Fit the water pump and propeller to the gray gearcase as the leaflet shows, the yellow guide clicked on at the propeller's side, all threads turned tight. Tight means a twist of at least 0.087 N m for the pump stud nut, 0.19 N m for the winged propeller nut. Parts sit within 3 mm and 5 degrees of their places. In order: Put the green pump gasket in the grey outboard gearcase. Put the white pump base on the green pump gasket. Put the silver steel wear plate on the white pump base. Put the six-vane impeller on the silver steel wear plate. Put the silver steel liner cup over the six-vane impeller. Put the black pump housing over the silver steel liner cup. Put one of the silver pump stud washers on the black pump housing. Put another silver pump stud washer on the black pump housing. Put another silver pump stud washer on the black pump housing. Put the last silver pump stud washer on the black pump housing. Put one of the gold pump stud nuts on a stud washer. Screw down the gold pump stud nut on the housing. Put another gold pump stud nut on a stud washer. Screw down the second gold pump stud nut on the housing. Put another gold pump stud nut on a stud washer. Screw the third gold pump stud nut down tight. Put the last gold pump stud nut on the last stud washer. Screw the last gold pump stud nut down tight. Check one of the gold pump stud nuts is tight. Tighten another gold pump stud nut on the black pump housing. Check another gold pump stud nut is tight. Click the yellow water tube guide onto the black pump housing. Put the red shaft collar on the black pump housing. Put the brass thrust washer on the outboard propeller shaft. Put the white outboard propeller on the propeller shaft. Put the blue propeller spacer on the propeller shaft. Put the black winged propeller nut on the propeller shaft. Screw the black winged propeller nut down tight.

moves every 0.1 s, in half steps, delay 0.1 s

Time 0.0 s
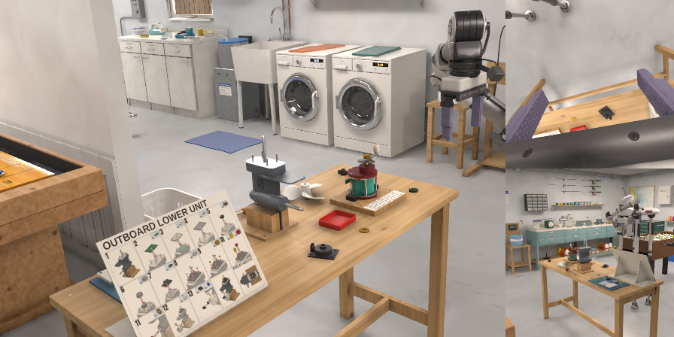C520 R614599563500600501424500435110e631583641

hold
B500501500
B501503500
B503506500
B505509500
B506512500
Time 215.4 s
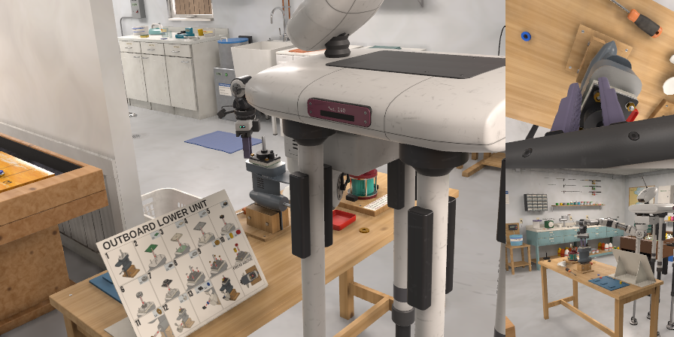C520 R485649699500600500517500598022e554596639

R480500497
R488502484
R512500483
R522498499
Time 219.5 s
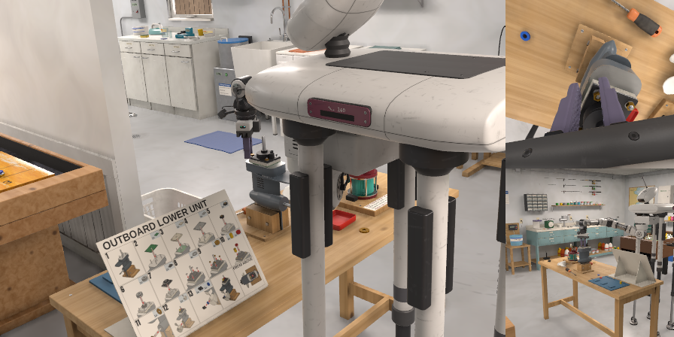C520 R485650700500600500518500598022e554596639

R480500487
R498500482
R522500489
R519500509
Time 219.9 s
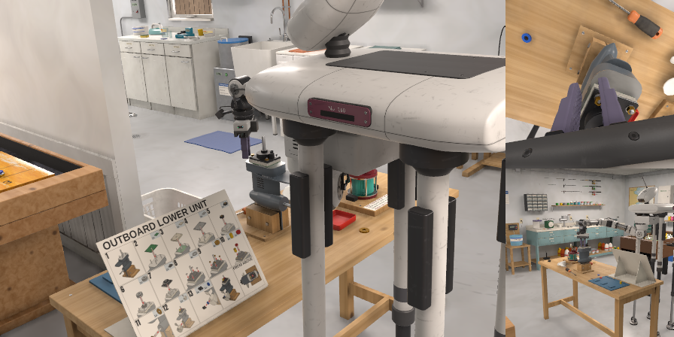C520 R483649699500600500518500598022e552596639

R507500521
R487500508
R479500489
R498500482
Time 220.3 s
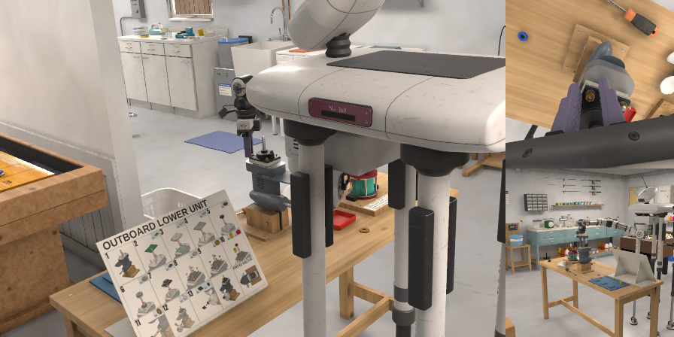C520 R484649701500600500518500598022e552597640

R520498488
R519500509
R504502519
R485500508
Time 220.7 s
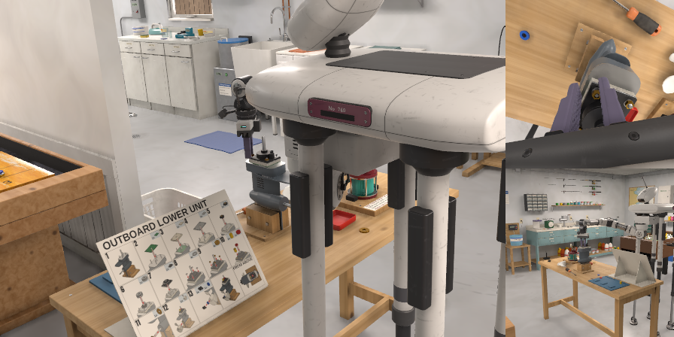C520 R486649700500600500518500598022e554596639

R479500489
R498500482
R520498488
R519500509
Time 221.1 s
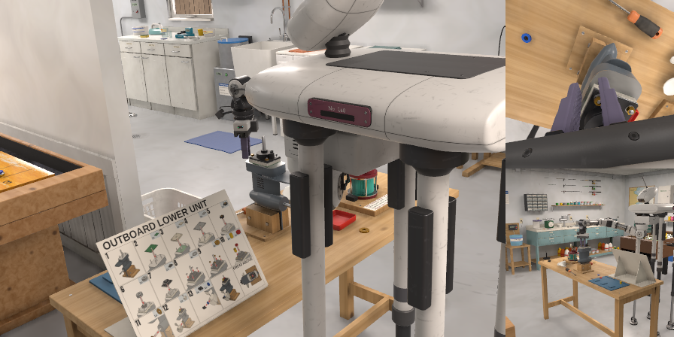C520 R483649699500600500518500598022e552596640

R507500523
R489498509
R480500487
R498500482
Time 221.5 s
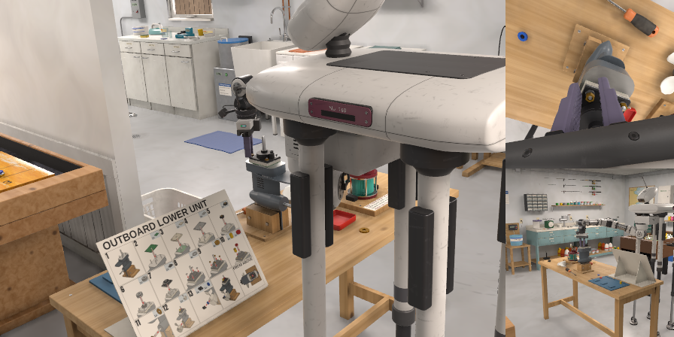C520 R484649701500600500518500598022e552597640

R521498491
R519500509
R504500519
R485500508
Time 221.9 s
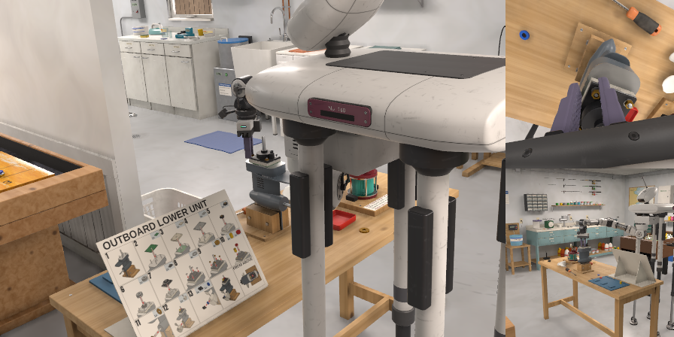C520 R486649700500600500518500598022e554596639

R479500489
R498500482
R520498488
R519500509
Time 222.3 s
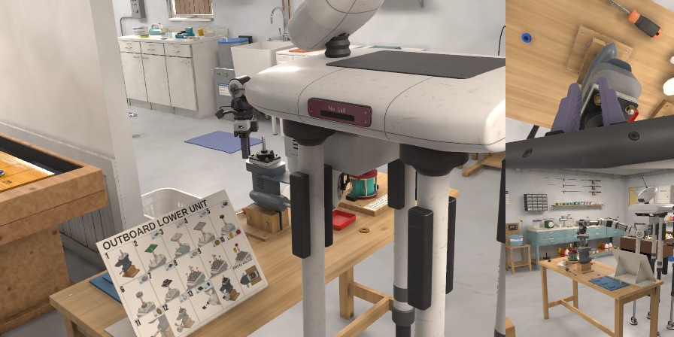C520 R483649699500600500518500598022e552596640

R507500521
R489500509
R479500489
R498500482
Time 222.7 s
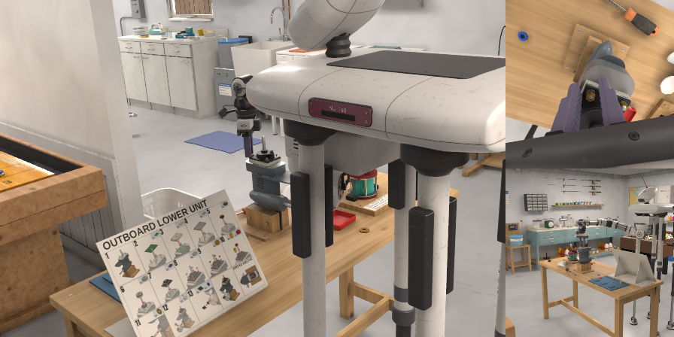C520 R485649701500600500518500598022e552597640

R520498488
R519500509
R505502521
R485500508
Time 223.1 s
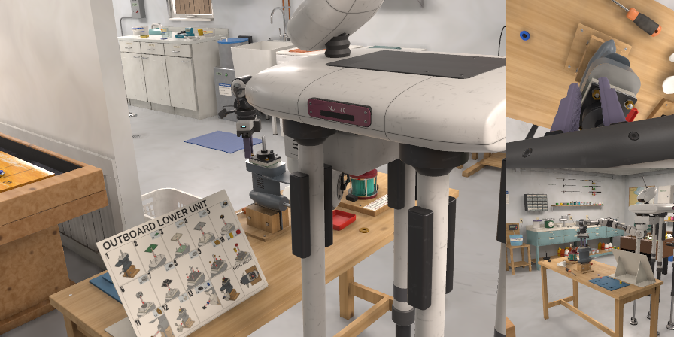C520 R486649700500600500518500598022e554596639

R480500487
R498500482
R520498488
R518500504
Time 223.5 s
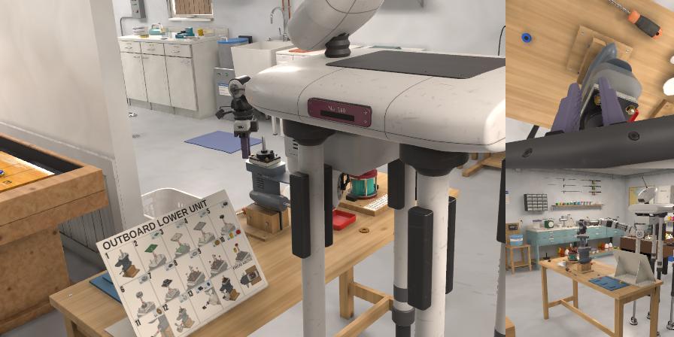C520 R483649699500600500518500598022e552596640

R506500515
R500500512
R497500506
hold
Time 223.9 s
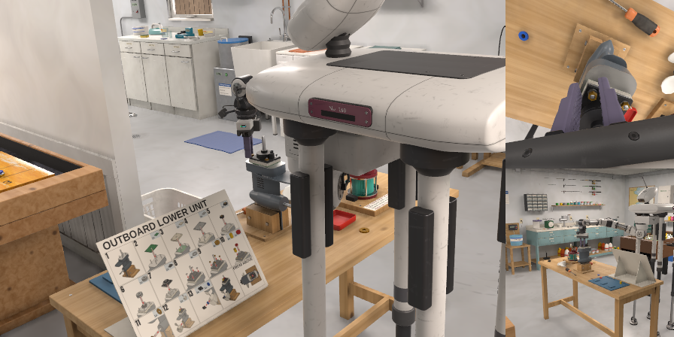C520 R485649701500600500518500598022e552597640

hold
R491498495
R483500488
R498500486
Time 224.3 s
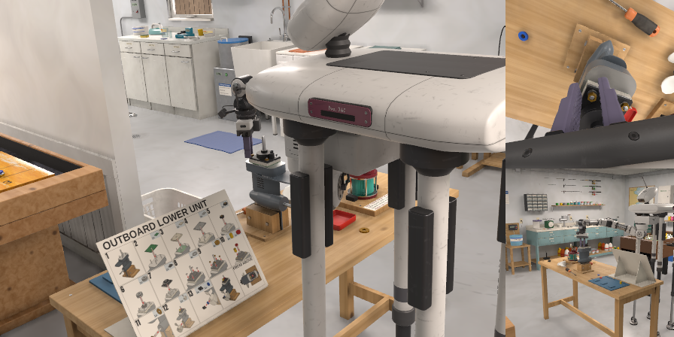C520 R484649700500600500518500598022e552597640

R519500490
R519500511
R505500521
R487498508
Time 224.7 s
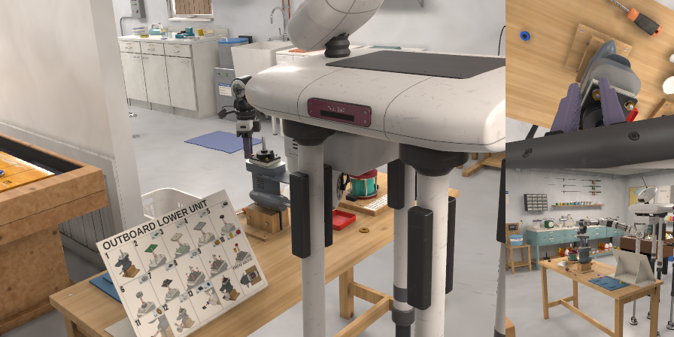C520 R485649700500600500518500598022e554596639

R480500487
R498500482
R520500488
R519500509
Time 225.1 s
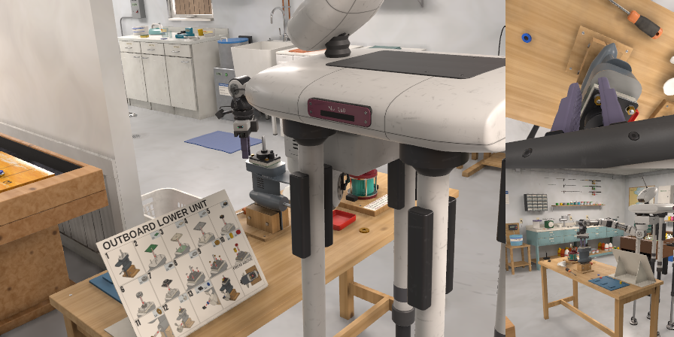C520 R483649699500600500518500598022e552596640

R505500521
R487500508
R480500487
R498500482
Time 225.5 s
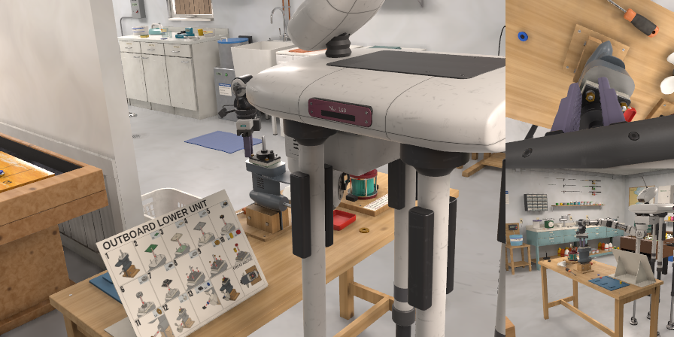C520 R484649701500600500518500598022e552597640

R521498491
R519500509
R507500521
R487500508
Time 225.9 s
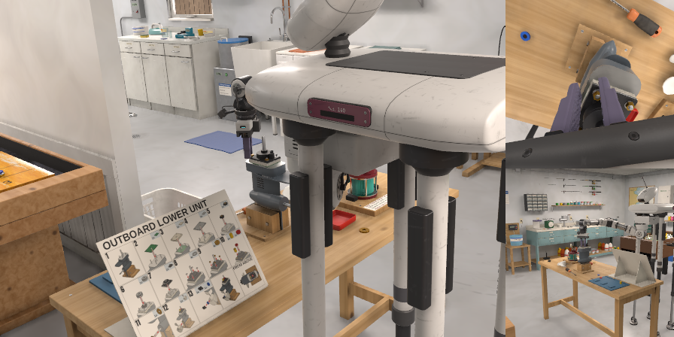C520 R485649700500600500518500598022e554597639

R479500489
R498500482
R520498488
R519500509
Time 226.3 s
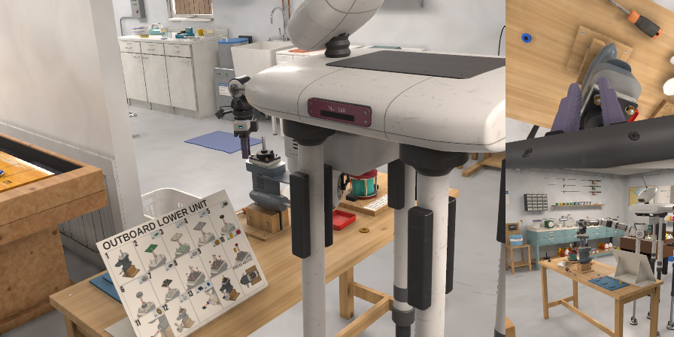C520 R483649699500600500518500598022e552596640

R504502519
R485500508
R479500489
R498500482
